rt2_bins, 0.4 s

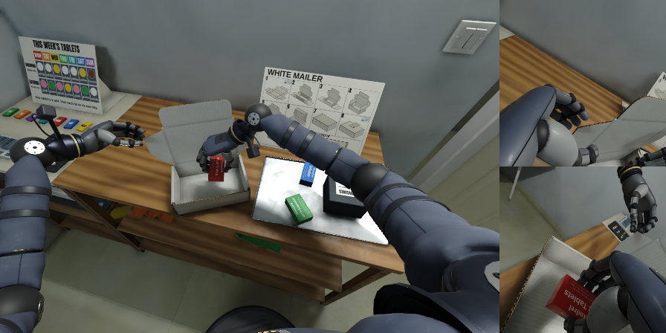R 561 -16 120, 2 15 -99, 16 97 16, 43, tips 16 13 124, 21 71 125, 5 71 126, -13 71 121, -28 90 109. L 652 183 215, -4 -91 -42, -100 0 9, 36, tips 15 -21 124, 21 -72 125, 4 -72 125, -12 -73 121, -28 -75 109. Base. Head -14 50. Camera 125 -19 635, 62 -16 -77, -24 -97 0

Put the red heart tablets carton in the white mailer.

0 124 181 115 129 128 159 181 128 128 128 128 128 128 128 128 128 128 128 128 128 128 128 128 128 128 128 128 128 159 128 128 128 128 128 128 128 128 128 128 128 128 128 128 128 128 128 128 128 128
